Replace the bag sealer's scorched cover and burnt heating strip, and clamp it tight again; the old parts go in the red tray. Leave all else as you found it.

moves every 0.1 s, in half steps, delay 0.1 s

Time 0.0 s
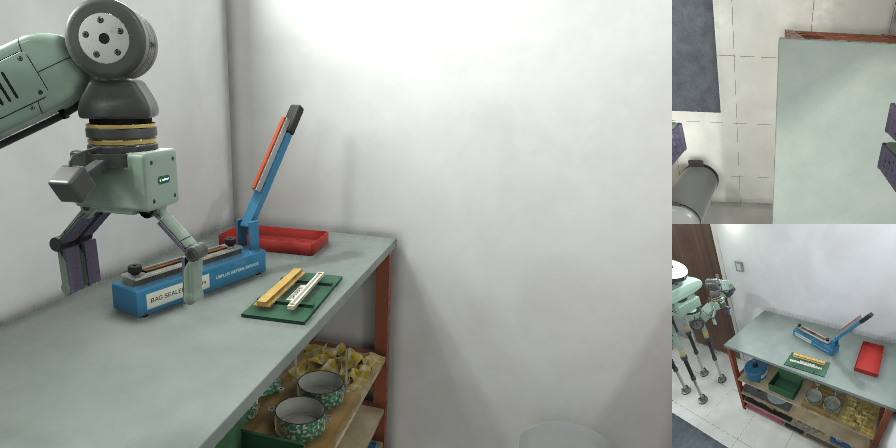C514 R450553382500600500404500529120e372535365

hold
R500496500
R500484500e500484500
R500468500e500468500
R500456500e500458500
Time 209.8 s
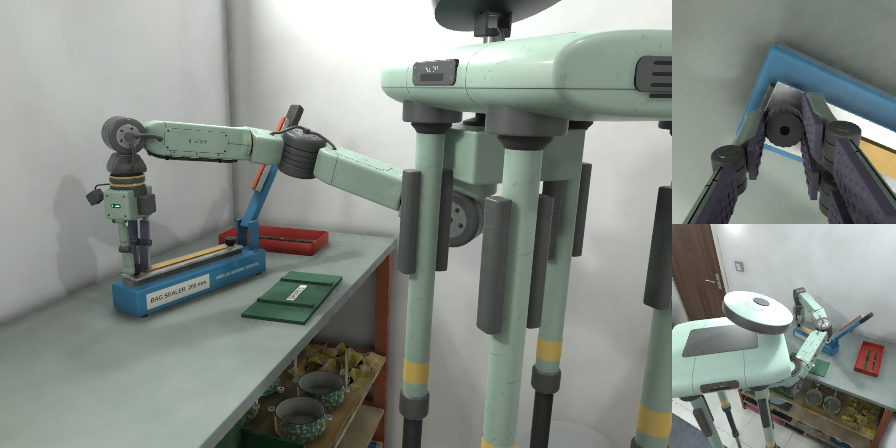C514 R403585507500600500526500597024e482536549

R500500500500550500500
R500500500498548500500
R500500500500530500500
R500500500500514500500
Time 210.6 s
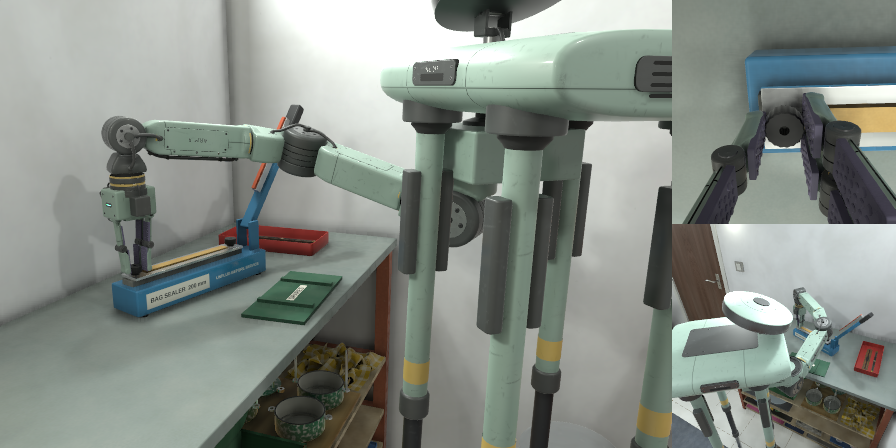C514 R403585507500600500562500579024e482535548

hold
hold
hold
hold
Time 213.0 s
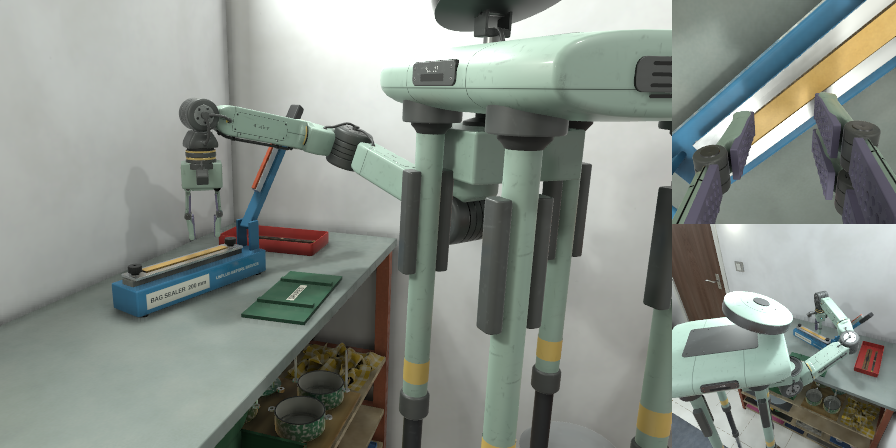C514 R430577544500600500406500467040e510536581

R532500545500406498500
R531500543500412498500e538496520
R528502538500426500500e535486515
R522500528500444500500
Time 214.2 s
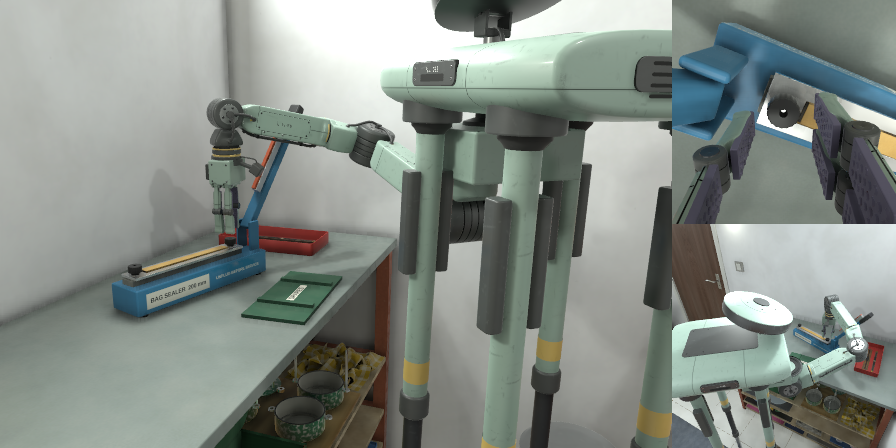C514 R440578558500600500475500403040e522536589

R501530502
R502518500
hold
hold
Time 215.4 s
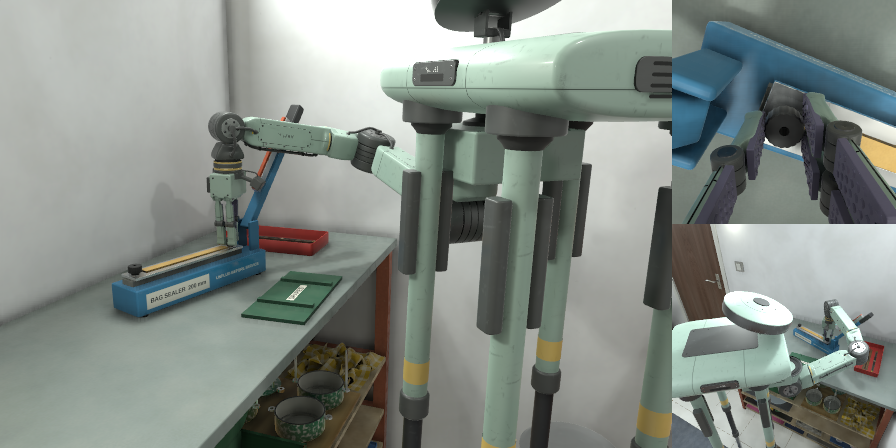C514 R440585558500600500475500403024e523540590

R500500500500500500490
hold
hold
hold
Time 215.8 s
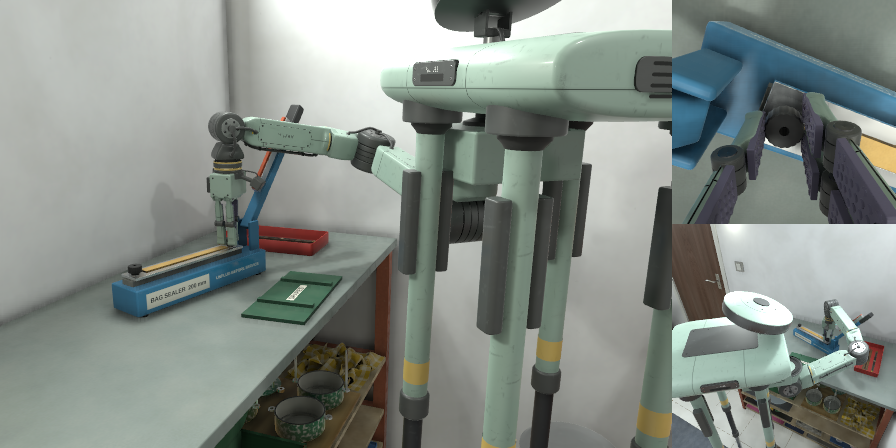C514 R440585558500600500475500403024e523540590

hold
R502500500500516498500
R502500500500536498500
R502500500500566500500
R502500500500596500500
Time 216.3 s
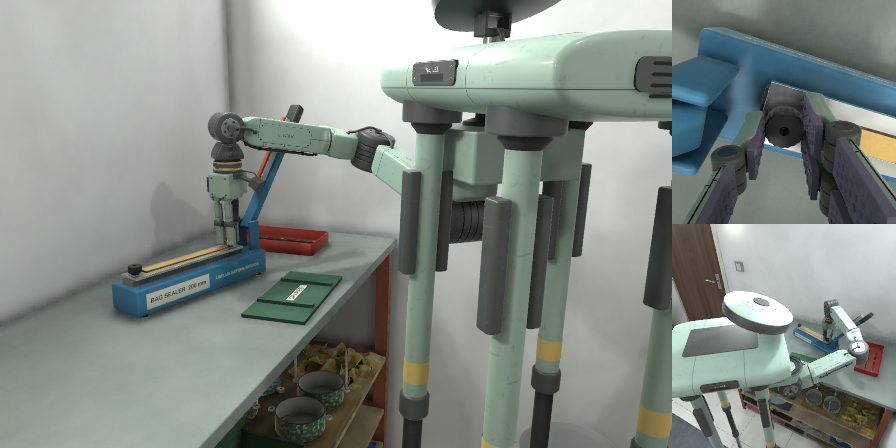C514 R440585558500600500463500407024e523539590

R502500500500608498500
R502500500500612498500
R502500500500612500500
R502500500500612500500
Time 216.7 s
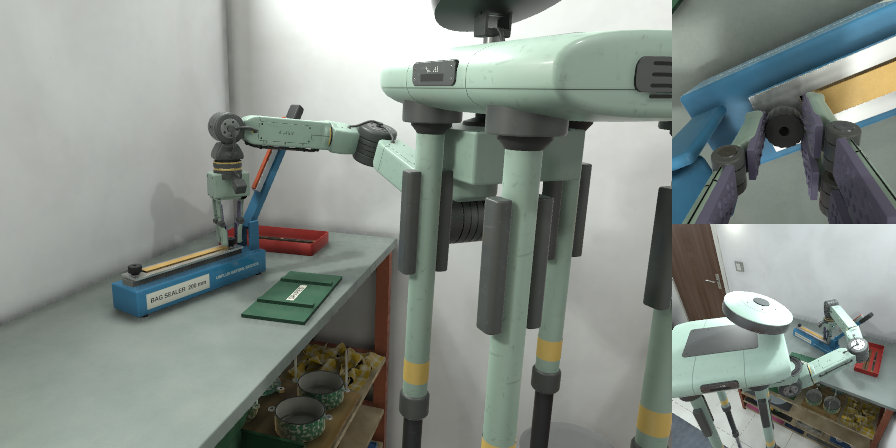C514 R440585558500600500409500459024e524534589

R502500500500612500500
R502500500500612500500
R502500500500610500500e500494498
R502500500500614500500
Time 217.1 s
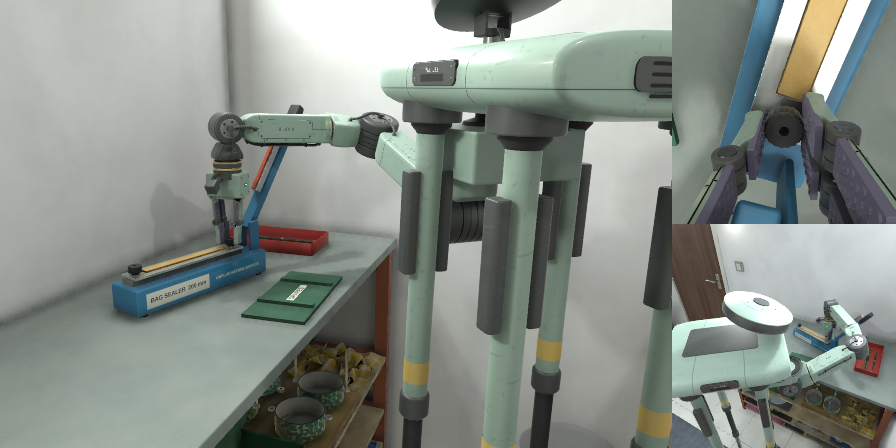C514 R440585558500600500408500540024e525529587

R502500500500614500500e500494498
R502500500500608500500e497510503
R502500499500582500500
R502500499500554500500
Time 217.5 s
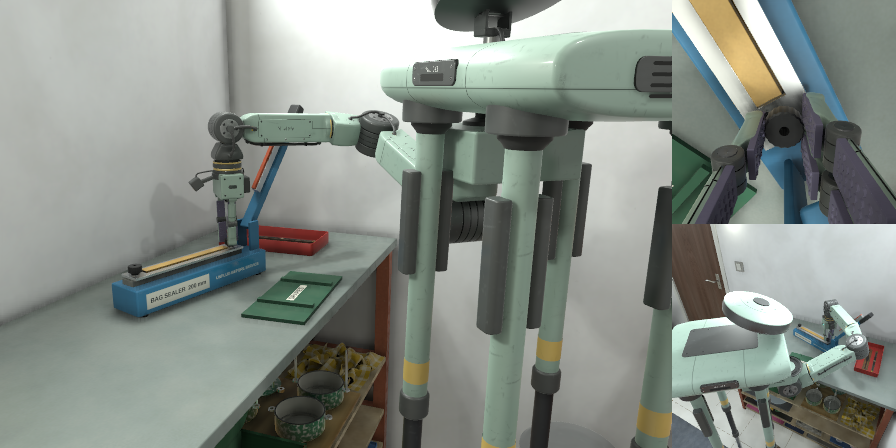C514 R440585558500600500474500597024e525529588

R502500499500540500500
R502500499500538500500
R502500499500538498500e498508501
R502500499500538498500e494522507
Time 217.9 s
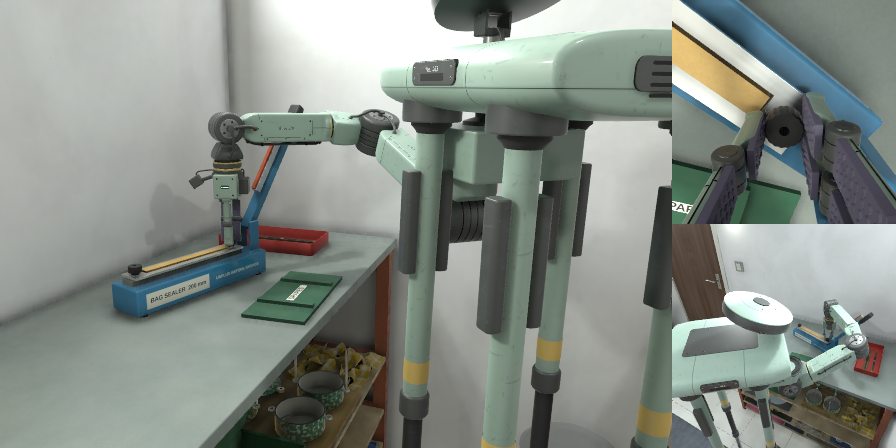C514 R440585558500600500501500600024e525528587

R502500499500538500500
R502500499500536500500
R502500499498538500500
R502500499498538500500
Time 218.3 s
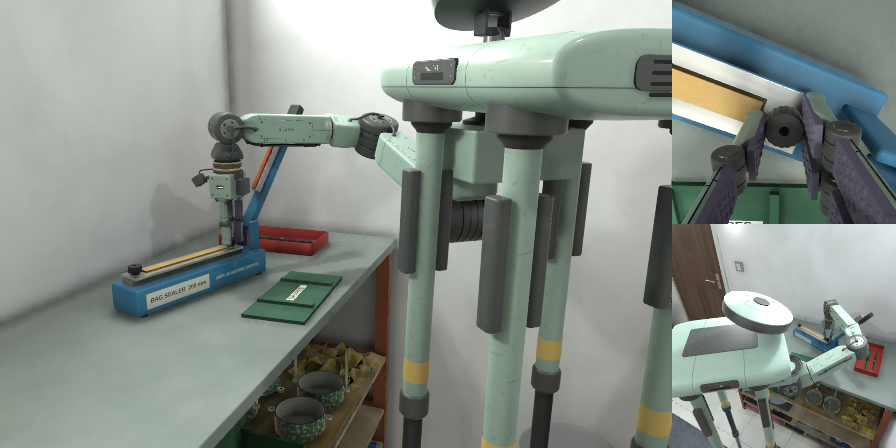C514 R440585558500600500528500596024e525530588

R500500500500490500500
hold
hold
hold
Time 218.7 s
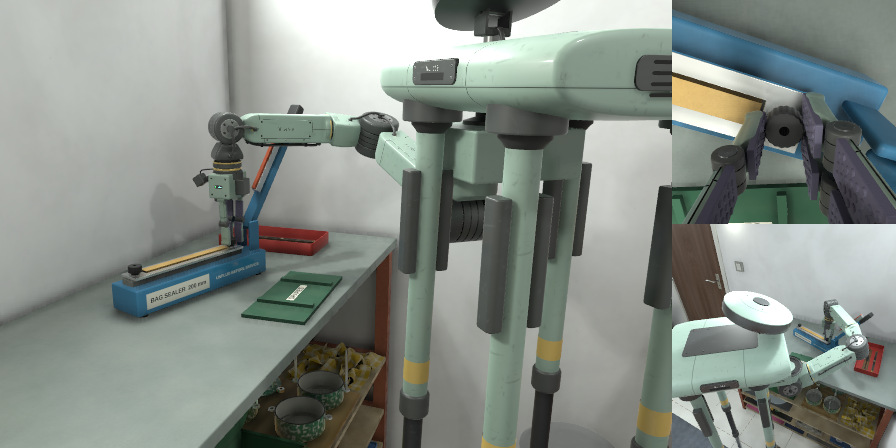C514 R440585558500600500531500595024e525529588

hold
R500500500500518500500
R500500500500538500500
R500500500500548500500
R500500500500548500500e498504501
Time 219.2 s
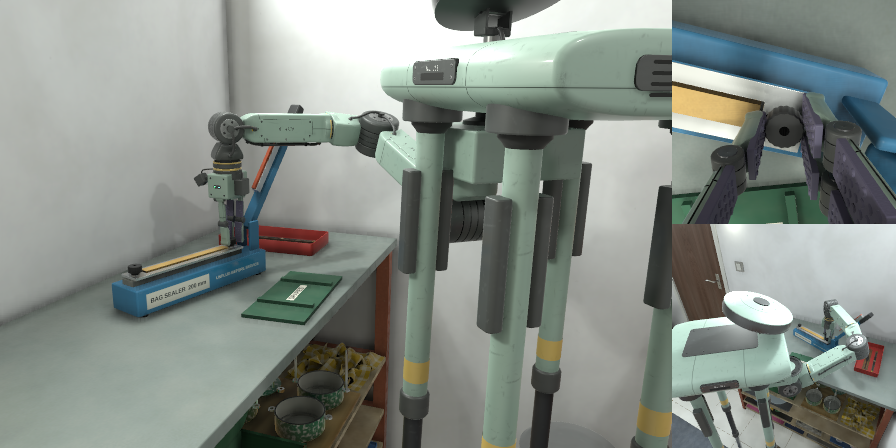C514 R440585558500600500543500590024e525528587

R500500500500548500500e496522507
R500500500500548500500
R500500500500548500500
R500500500500546500500
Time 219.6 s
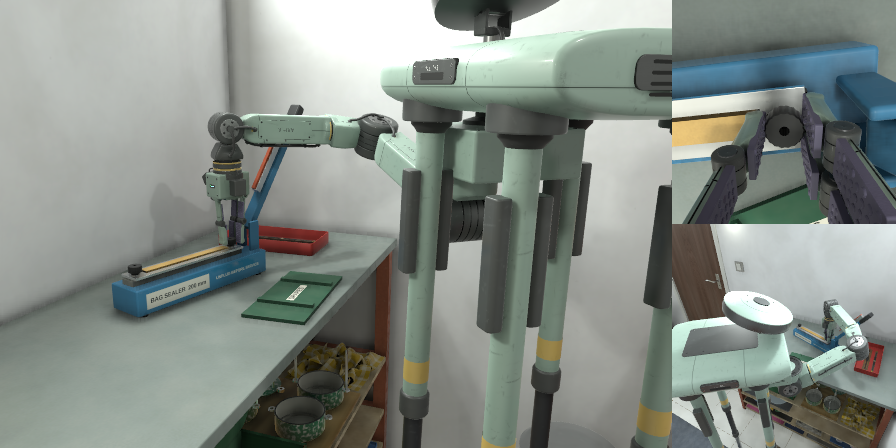C514 R440585558500600500571500570024e525530588

R500500500498530500500
R500500500498512500500
R500500500500504500500
hold
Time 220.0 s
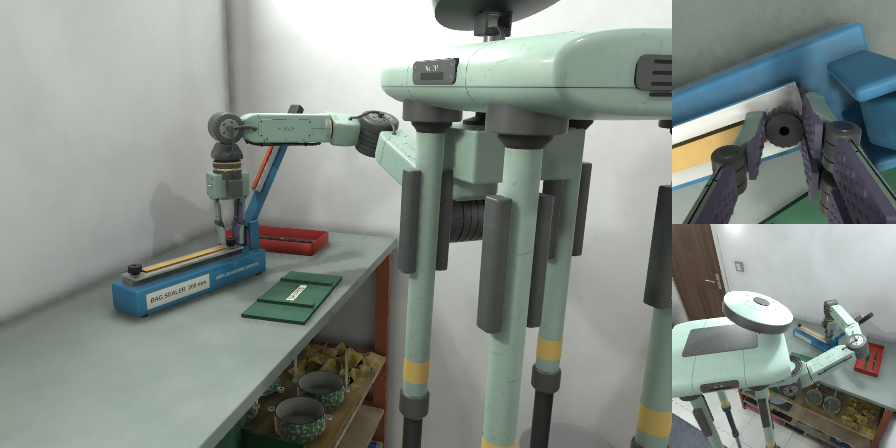C514 R440585558500600500584500554024e525529588

R500500500500502500516
hold
hold
hold
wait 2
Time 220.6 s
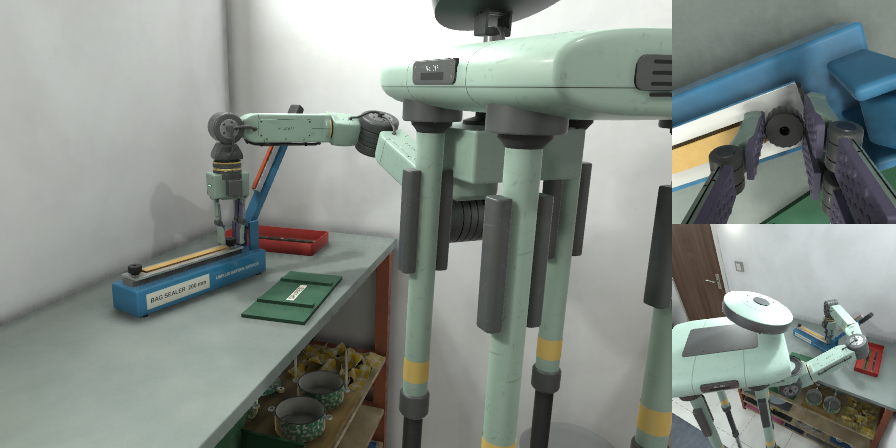C514 R440585558500600500585500553029e525529588

hold
hold
R500496500
R500480500
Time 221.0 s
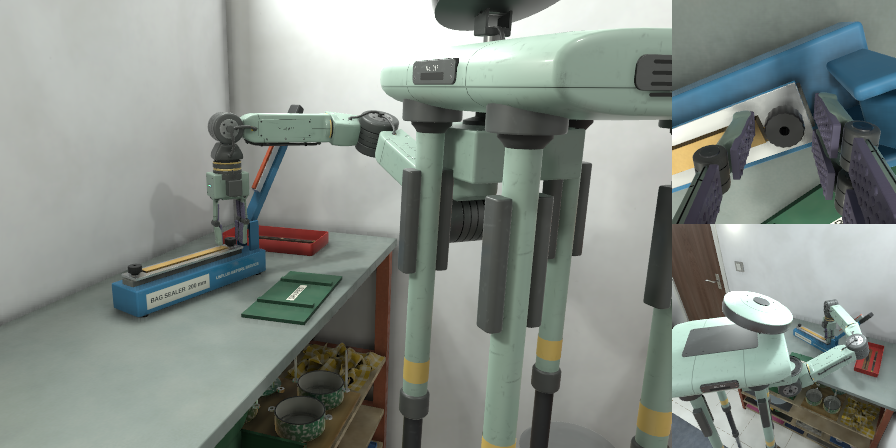C514 R440585558500600500585500553040e525529588

R502462499
R514442493
R530432487
R555446479e534496513
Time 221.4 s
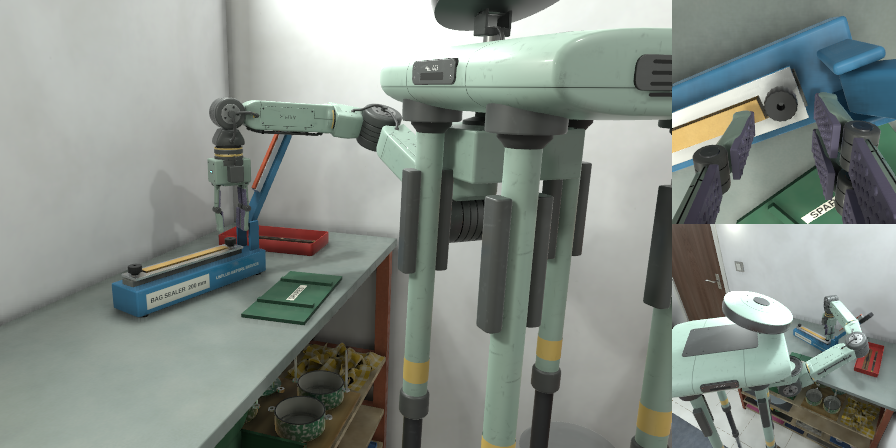C514 R442575557500600500585500553040e526525586

R577464472500500500540e546510522
R586478468500500500540
R589482465500500498540
R585484466499500498540
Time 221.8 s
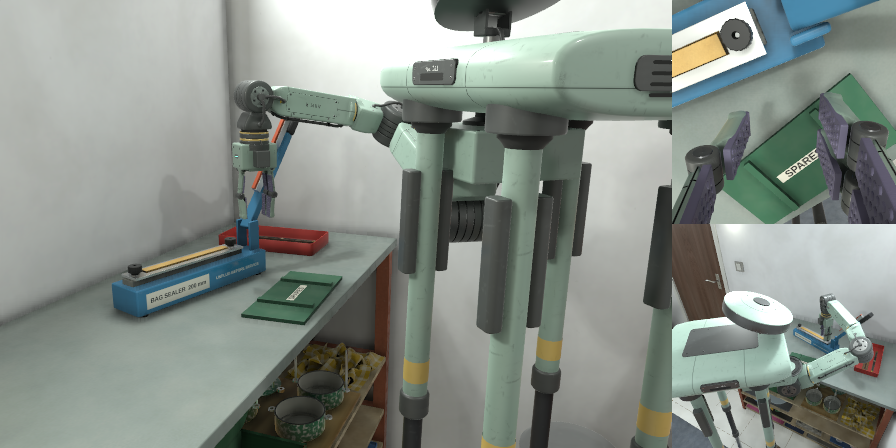C514 R459567551499600501585501553050e537523590

R576488469499500498540
R559490478499500498540
R541492484499500498540
R519498490499498498540
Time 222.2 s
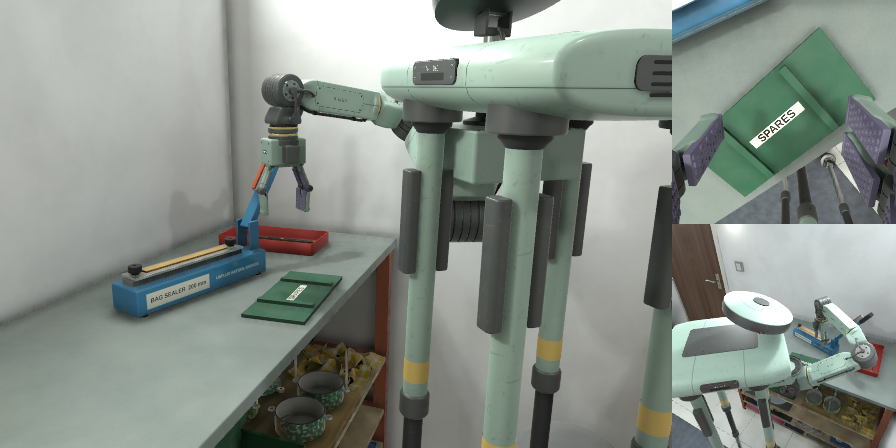C514 R473564545499600501585500553085e548521591

R505500497
hold
hold
hold
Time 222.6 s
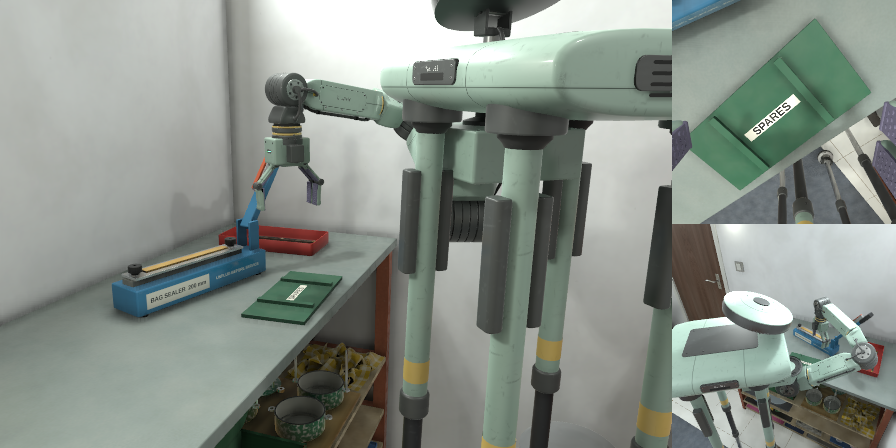C514 R475564544500600500585500553119e550520591

hold
hold
hold
hold
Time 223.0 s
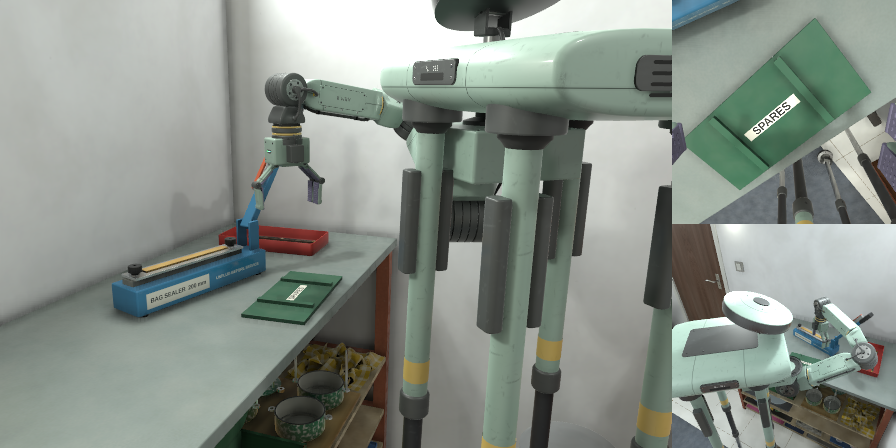C514 R475564544500600500585500553120e550520591

hold
hold
hold
hold
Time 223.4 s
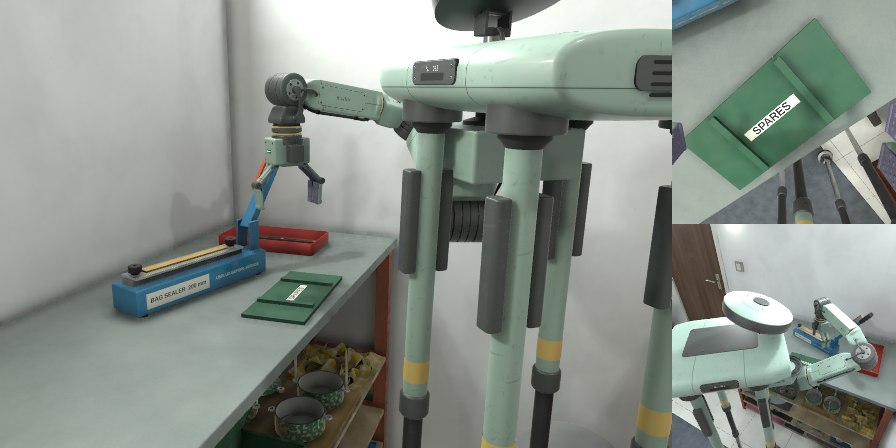C514 R475564544500600500585500553120e550520591

done
